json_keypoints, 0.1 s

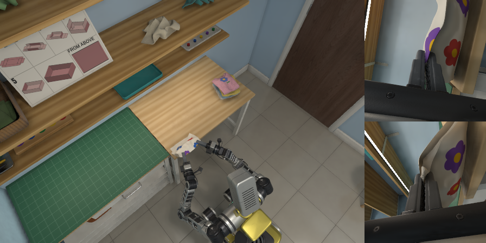R 546 -75 845, 90 44 3, 3 0 -100, 3. L 541 60 843, 90 -43 2, 2 1 -100, 4. Base. Camera 69 414 2303, 40 -30 -86, -64 -77 -3
{"right": {"points": [438.2, -128.0, 841.5, 545.4, -74.9, 856.1, 546.1, -74.9, 833.0]}, "left": {"points": [432.7, 112.3, 841.2, 541.1, 60.4, 831.4, 540.5, 60.3, 855.5]}, "base": [0.0, 0.0, 0.000]}

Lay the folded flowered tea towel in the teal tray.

{"right": {"points": [438.6, -125.8, 855.7, 545.3, -72.7, 872.2, 546.6, -72.7, 852.2]}, "left": {"points": [433.0, 114.5, 853.5, 541.6, 62.6, 850.0, 540.4, 62.5, 870.0]}}
